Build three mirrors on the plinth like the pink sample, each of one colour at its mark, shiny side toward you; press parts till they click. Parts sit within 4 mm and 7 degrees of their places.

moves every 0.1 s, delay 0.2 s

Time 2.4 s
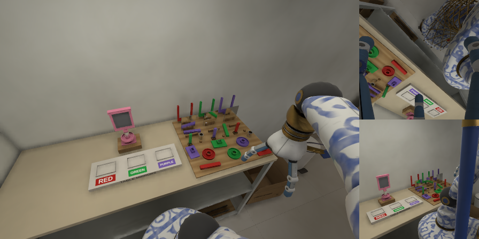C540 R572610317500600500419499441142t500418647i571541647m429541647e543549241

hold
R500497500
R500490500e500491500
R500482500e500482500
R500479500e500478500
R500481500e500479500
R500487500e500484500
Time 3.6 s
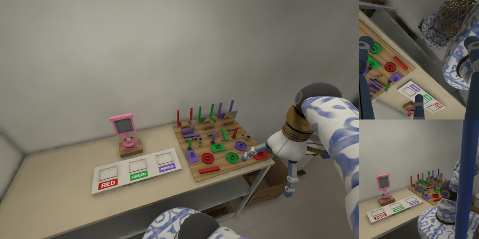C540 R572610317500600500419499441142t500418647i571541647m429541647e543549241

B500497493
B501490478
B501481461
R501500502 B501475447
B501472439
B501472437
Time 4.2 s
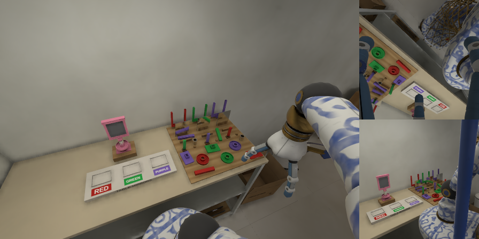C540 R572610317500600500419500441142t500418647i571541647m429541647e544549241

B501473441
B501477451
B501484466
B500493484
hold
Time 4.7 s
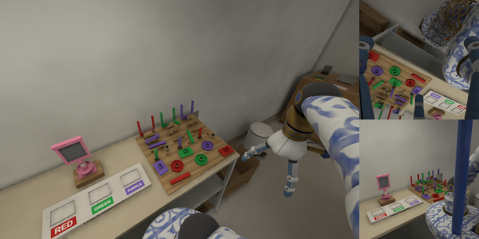C540 R572610317499600500419499441142t500418647i571541647m429541647e543549241

hold
hold
hold
hold
R499502503500501500500t500502500i498499500m502499500
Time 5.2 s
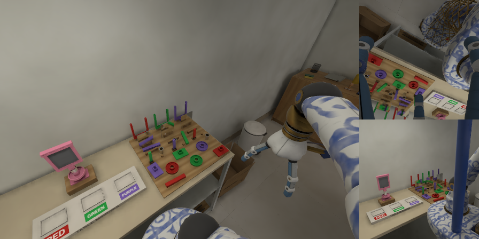C540 R572610317500600500419499441142t500418647i571541647m429541647e543549241

R499504507500503500500t500508500i493496500m507496500
R499506510500504500500t500512500i490494500m510494500
R498508512500505500500t500511500i491495500m509495500
R498510515500506500500t500508500i491495500m509495500
R498511518500507500500t500506500i491495500m509495500
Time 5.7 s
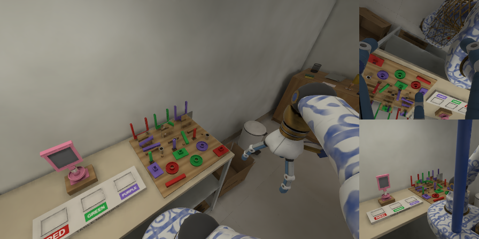C540 R572612320500600499417499444132t500426647i564537647m436537647e543548244

R497513522501508500500t500505500i491495500m509495500
R496515524501509500500t500505500i491495500m509495500
R496515524500510500500t500507500i491495500m509495500
R496516525500510500500t500507500i491494500m509494500
R496516525501510499500t500508500i490494500m509494500
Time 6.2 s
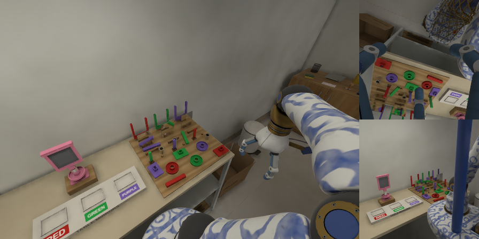C540 R570619330499600499410499456104t500437647i551529647m449529647e541543255

R497516525501510499500t500508500i490494500m510494500
R497516525501510500500t500508500i490494500m510494500
R496517525501510500500t500508500i489494500m511494500
R496517524501510500500t500509500i489494500m511494500
R496517525501509500500t500512499i489494499m511494499
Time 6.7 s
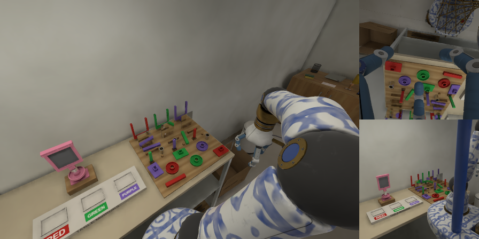C540 R568627344499600499403499475075t500449647i537521647m463521647e541541271

R497517525500509500500t500512499i495497499m505497499
R497516525500510499500t500512500i495497500m505497500
R496517524501510499500t500512500
R496517524501510500500t500503499i494497498m506497498
R496517524501510500500t500516494i477487489m523487489
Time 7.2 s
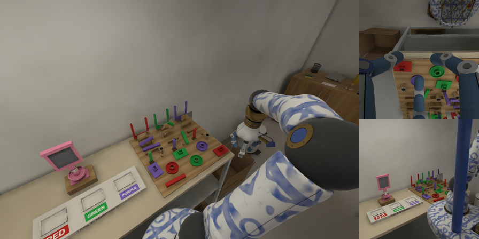C540 R566637357499600499400499493045t500465646i525514646m475514646e551546283

R497517524501509499500t500503500i500500501m501500500
R496517523501509499500t500511497i489494495m511494495
R496517523500509500500t500496503i512507505m488507505
R497517523500509500500
R497518523501510500500
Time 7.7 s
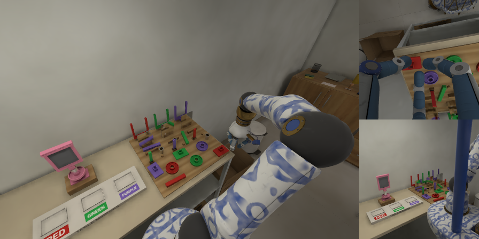C540 R564646370499600499401499511020t500478645i514508644m486508643e558553295

R496518523501510499500
R496519523501509499500e507518522
R497519522501509500500e508519521
R497519521501509500500e508520519
R497519519501508500500e509521518
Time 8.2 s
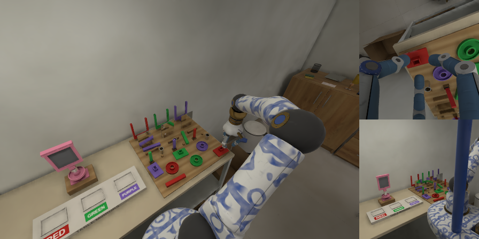C540 R562656383499600499404500529035t500475646i522513647m478513646e562562308

R497518517500507500500e505518517
R498517514500506499500e502515515
R498515512501504499500e504514511
R498513509501503500500e505513507
R499512506e505511505
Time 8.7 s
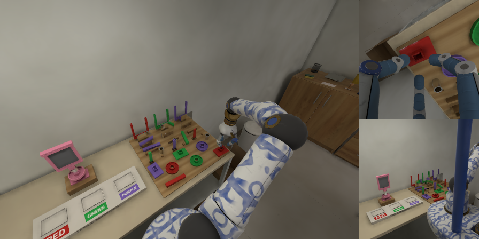C540 R561667393499600499409500542036t500475646i522513647m478513646e565573318

R500509503501501500500e503507503
R500506501e502504501
R500503500500501500500
hold
hold
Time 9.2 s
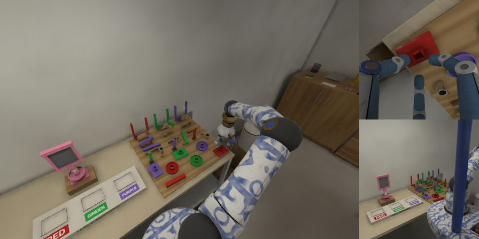C540 R560672396499600500411499545036t500475646i522513647m478513646e568578321

R500506499500500499500
R501512498500501499500
R501516499
R501517499e505510503
R500515500e507512502
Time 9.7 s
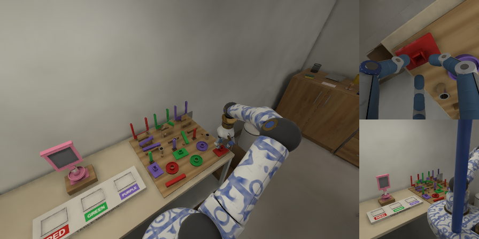C540 R561676395500600500411500547036t500475646i522513647m478513646e568580322

R500511500e507511501
R500507500e504506500
R500504500e501503500
hold
hold
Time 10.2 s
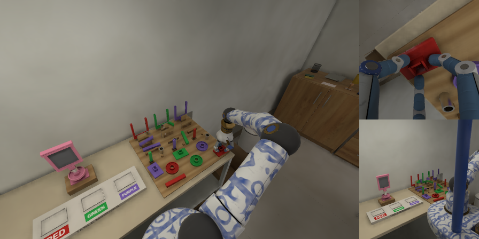C540 R561682395500600500411500546036t500475646i522513647m478513646e571584322

hold
Rt500505500i495497500m505497500
Rt500511500i490494500m509494500
Rt500512500i489494500m510494500
Rt500501499i498499499m502499499
Rt500502497i496497496m504498497
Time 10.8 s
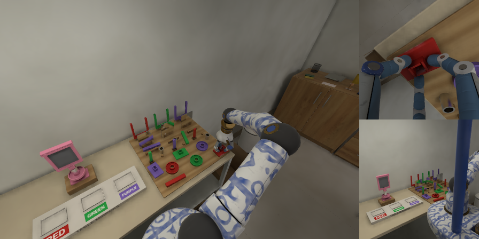C540 R561682395500600500411500547027t500479647i519511647m481511647e571584322

Rt500506495i492495494m508495494
Rt500508496
Rt500508497i491495496m508494496
Ri492495496
hold
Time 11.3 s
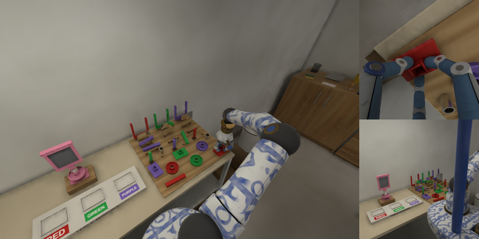C540 R561683395500600500411500547021t500481646i516509645m484509645e571584322

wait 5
R500491500
R498483499
R491480495
R481481490
R468483486
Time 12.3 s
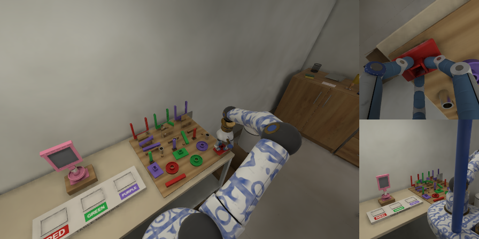C540 R560679395500600500412500547020t500481646i515509645m484509646e570582321

R459485482i493494497m508493496
R454487479500499500500
R453490478
R452492478
R451493477e480481499
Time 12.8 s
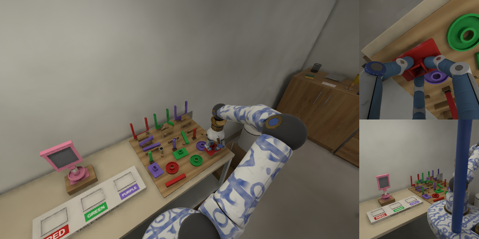C540 R543671387501600501411500546020t500481646i515508646m484509646e565571317

R451494477499499501500e478482500
R451494478
R451495478
R451496477
R450496477
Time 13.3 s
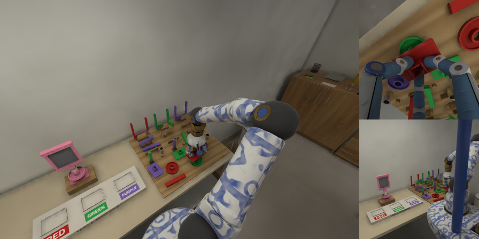C540 R517667374501600500411500545020t500481646i515508646m484509646e553561316

R451496478m507493496
R452497478499499501500
R451497477
R451497477
R451498477e469495508
